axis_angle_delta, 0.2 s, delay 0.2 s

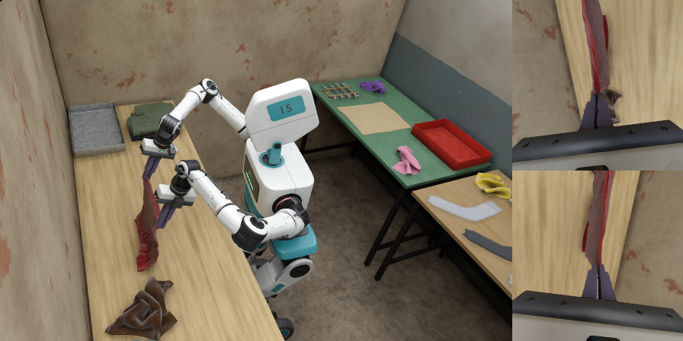R 544 -122 1057, 40 5 -92, 91 11 40, 4. L 513 137 1057, 40 4 -92, -91 -11 -40, 3. Base. Camera 550 1067 2134, -28 -70 -66, -96 27 11

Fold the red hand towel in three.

right position: -3.3 -0.3 -3.1; rotation: -0.13 0.99 0.02 2.8; gripper: 0.6
left position: -3.3 -0.4 -3.0; rotation: 0.00 1.00 0.06 2.6; gripper: 0.0
base: 0.0 0.0 0.0
